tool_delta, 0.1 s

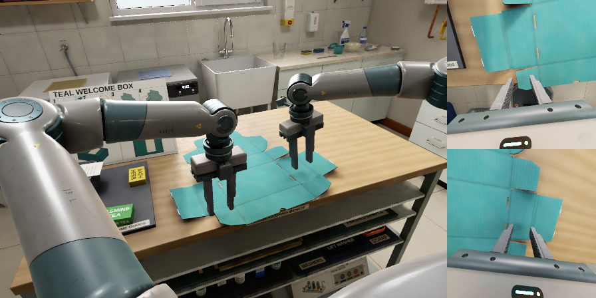R 240 490 723, 14 99 7, 91 -16 38, 46. L -30 490 520, -2 100 -1, 92 3 39, 46. Base. Camera 539, -2 51 86, 100 5 0

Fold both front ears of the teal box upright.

R431516500529499500500 L500488499481500500500 B500500500
